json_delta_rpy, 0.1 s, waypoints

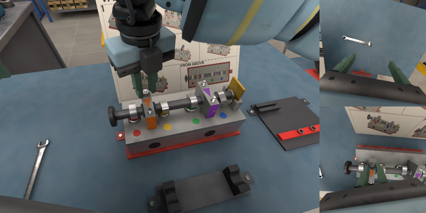R 451 74 988, 0 0 -100, 62 -78 0, 21. L 362 336 1038, -1 1 -100, 94 35 -1, 96. Base. Head 8 51. Camera 212 10 1231, 62 8 -78, 13 -99 0

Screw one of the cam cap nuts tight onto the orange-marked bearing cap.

{"right": {"position": {"x": -0.3, "y": 0.1, "z": -0.1}, "rotation": {"roll": 0.2, "pitch": 0.2, "yaw": -0.6}}, "left": {"position": {"x": -0.4, "y": -0.4, "z": 0.0}, "rotation": {"roll": -0.3, "pitch": 0.0, "yaw": 0.1}}, "base": {"forward": -0.3, "left": -0.4, "turn_left": 0.0}, "head": {"pan": -0.2, "tilt": -0.4}}
